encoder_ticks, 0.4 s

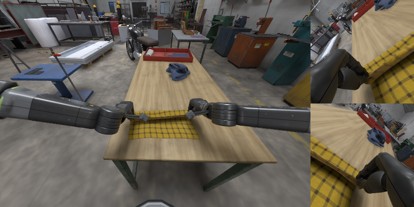R joints 119 55 -119 123 37 -55 85, 541 -193 860, 26 4 -96, 96 11 26, 0, tips 15 40 125, 21 49 125, 4 48 125, -13 47 122, -28 49 109. L joints 126 35 -125 126 39 -68 108, 518 117 865, 26 -1 -97, -97 0 -26, 0, tips 13 -41 124, 21 -48 125, 5 -48 125, -12 -47 122, -28 -49 109. Torso joints 181. Base. Camera 166 -1 1269, 74 -1 -67, -1 -100 0
3399,2672,691,3452,2464,1421,3020,0,15,40,125,21,49,125,4,48,125,-13,47,122,-28,49,109,3476,2451,628,3485,2497,1275,3282,0,13,-41,124,21,-48,125,5,-48,125,-12,-47,122,-28,-49,109,181,0,0,2048

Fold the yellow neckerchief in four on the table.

3397,2676,689,3453,2461,1424,3018,0,22,83,99,18,24,112,5,37,119,-13,47,122,-27,49,109,3475,2450,627,3487,2497,1272,3282,0,22,-82,99,18,-25,112,5,-36,118,-12,-47,122,-28,-49,109,181,0,0,2048
